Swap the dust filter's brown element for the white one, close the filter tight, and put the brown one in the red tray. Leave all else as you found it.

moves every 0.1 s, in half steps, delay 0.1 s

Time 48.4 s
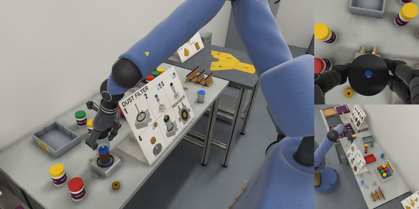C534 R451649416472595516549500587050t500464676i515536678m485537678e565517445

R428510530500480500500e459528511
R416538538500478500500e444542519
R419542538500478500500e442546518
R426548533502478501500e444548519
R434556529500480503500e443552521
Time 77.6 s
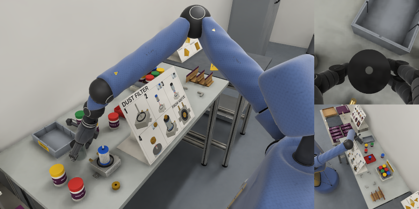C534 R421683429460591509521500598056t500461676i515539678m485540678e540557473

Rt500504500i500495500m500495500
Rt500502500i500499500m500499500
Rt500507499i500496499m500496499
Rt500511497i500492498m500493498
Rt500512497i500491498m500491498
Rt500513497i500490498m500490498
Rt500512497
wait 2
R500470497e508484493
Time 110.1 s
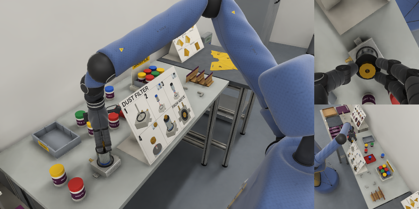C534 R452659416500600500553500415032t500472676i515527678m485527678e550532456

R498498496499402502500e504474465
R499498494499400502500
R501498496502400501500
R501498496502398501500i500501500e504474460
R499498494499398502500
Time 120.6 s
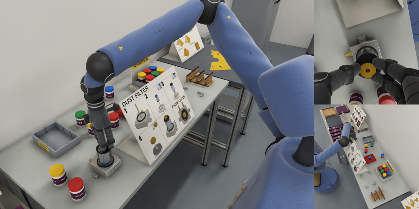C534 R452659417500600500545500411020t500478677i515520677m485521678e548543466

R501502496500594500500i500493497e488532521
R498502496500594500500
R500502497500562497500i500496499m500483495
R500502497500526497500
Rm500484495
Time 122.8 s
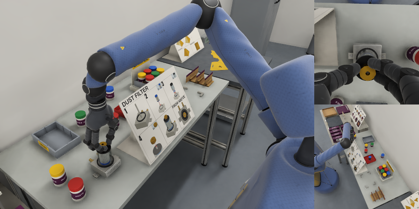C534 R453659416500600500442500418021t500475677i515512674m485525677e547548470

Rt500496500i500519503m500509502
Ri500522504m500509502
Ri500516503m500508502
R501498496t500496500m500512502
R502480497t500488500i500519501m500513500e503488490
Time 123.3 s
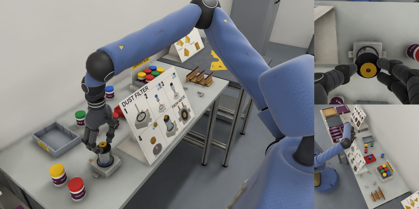C534 R452659417500600500442499419043t500469677i515531677m485537679e547548470

R501458496t500480500i500528500m500517500e510476485
R504432495502500501500t500483499i500517499m500511499e520466485
R507418495502498504500i500505500m500504500e531460486
R512412494503492512500t500496500e549458496
R518414494504488518500i500497501m500499500e563462507
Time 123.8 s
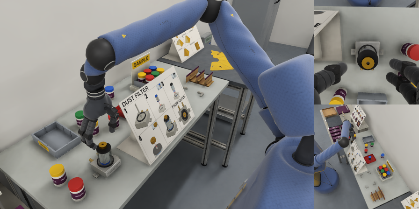C534 R453644416497600501443499418081t500449676i515553678m485551678e555537467

R523420493505486522500i500498500e569466513
R525434491507484523500e568472518
R520450490507486521500
R515466491504490514500
R508482493502494507500
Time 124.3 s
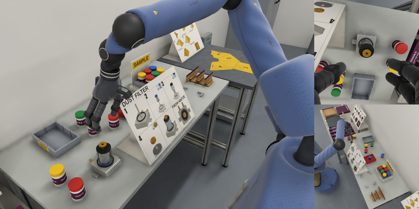C534 R459626415477597504455493411080t500448677i515551678m485550678e572530470

hold
R500498497
hold
hold
hold
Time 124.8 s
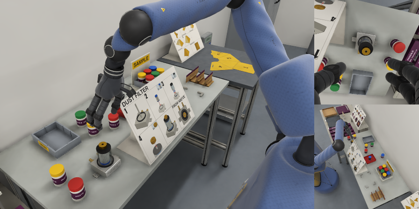C534 R459625414475597504457493410080t500448677i515551678m485550678e573530471

hold
R501498496
hold
hold
hold
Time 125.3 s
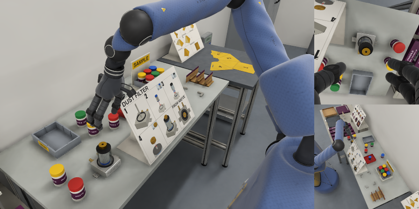C534 R460625414475597504457493410080t500448677i515551678m485550678e573530471

hold
hold
hold
hold
hold
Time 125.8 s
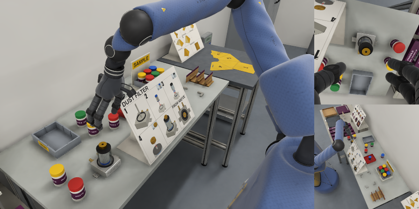C534 R460625414475597504457493410080t500448677i515551678m485550678e573530471

done
